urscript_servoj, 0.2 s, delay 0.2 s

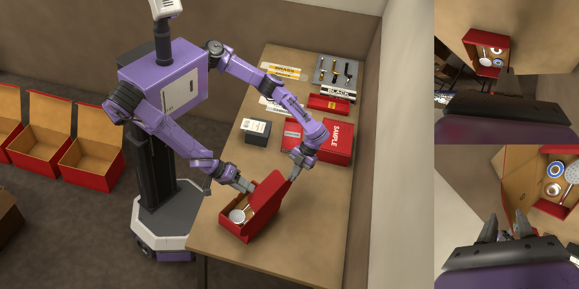R joints 145 17 19 119 -18 21 -97, 573 -96 278, 69 43 -59, -65 0 -76, 40. L joints 68 25 120 58 -60 -103 -30, 633 122 193, -3 -47 -88, 100 1 -4, 2. Torso joints 825. Base. Camera 1051 -803 1440, -45 50 -74, 73 68 2
servoj([2.5234, 0.2955, 0.3334, 2.0848, -0.3148, 0.3660, -1.6935]) # right
rq_move(146) # right
servoj([1.1926, 0.4360, 2.1018, 1.0183, -1.0417, -1.7947, -0.5237]) # left
rq_move(250) # left
set_torso([0.825])
set_base([0.000, 0.000, 0.0000])

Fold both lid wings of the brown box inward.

servoj([2.3268, 0.4651, 0.4181, 1.5005, 0.0231, -0.8359, -1.3692]) # right
servoj([1.1949, 0.4309, 2.1016, 1.0061, -1.0389, -1.7989, -0.5280]) # left
rq_move(255) # left
set_base([0.000, 0.000, 0.0003])
